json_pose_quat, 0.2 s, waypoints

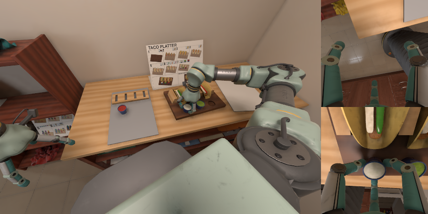R 374 -380 49, 0 0 -100, -66 -75 0, 47, tips 0 -32 146, 27 15 146, -27 15 146. L 381 260 168, 0 0 -100, 0 -100 0, 142, tips 0 82 147, 71 -41 147, -71 -41 147. Base. Head -29 50. Camera 92 -38 554, 56 -31 -77, -48 -88 0
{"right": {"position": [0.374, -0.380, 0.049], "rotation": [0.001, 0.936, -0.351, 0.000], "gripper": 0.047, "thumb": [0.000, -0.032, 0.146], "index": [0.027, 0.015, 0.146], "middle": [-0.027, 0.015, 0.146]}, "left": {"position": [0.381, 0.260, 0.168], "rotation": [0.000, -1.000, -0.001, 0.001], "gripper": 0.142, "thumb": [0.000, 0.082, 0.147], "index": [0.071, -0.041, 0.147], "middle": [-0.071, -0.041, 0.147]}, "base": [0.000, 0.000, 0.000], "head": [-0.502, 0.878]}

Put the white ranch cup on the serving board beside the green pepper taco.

{"right": {"position": [0.374, -0.380, 0.052], "rotation": [0.001, 0.936, -0.351, 0.001], "gripper": 0.055, "thumb": [0.000, -0.036, 0.146], "index": [0.031, 0.018, 0.147], "middle": [-0.031, 0.018, 0.146]}, "left": {"position": [0.381, 0.260, 0.169], "rotation": [0.000, -1.000, -0.001, 0.000]}, "base": [0.000, 0.001, 0.000]}
